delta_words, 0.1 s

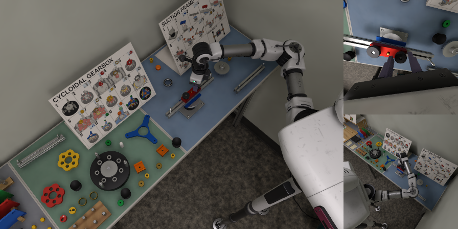R 126 1077 697, 0 100 1, 34 -1 94, 39. Base. Camera 1227, 1 89 45, 100 -1 0

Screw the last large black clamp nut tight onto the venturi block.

R right 0 tipaway 0 close 39
